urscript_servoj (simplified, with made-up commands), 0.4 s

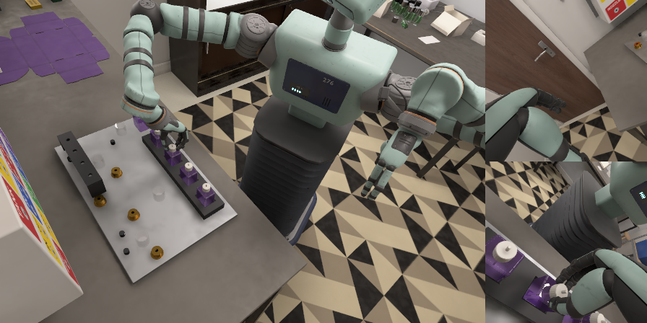R joints 85 79 -78 103 154 -99 -83, 442 -272 91, 18 1 -98, -84 52 -14, 17, tips 12 23 105, 20 53 106, 5 53 106. L joints 98 92 -45 134 127 -110 104, 413 227 311, 0 0 -100, -100 0 0, 81, tips 13 10 103, 18 -89 104, 3 -90 105. Torso joints 185. Base. Camera 905 119 784, -60 -22 -77, -49 86 14
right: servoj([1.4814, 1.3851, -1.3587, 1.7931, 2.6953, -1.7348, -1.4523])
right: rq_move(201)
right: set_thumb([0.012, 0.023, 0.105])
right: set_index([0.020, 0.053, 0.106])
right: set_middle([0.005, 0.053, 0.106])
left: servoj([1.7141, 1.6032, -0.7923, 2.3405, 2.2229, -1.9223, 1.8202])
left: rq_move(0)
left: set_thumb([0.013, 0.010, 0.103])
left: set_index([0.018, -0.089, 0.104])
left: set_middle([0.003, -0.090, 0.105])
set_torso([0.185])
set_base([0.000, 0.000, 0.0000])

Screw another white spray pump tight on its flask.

right: servoj([1.4607, 1.4297, -1.3477, 1.8270, 2.6556, -1.6077, -1.3475])
right: rq_move(255)
right: set_thumb([0.014, 0.038, 0.101])
right: set_index([0.019, 0.049, 0.104])
right: set_middle([0.005, 0.046, 0.103])
left: servoj([1.7158, 1.6031, -0.7923, 2.3417, 2.2245, -1.9235, 1.8223])
set_base([0.000, 0.000, 0.0002])
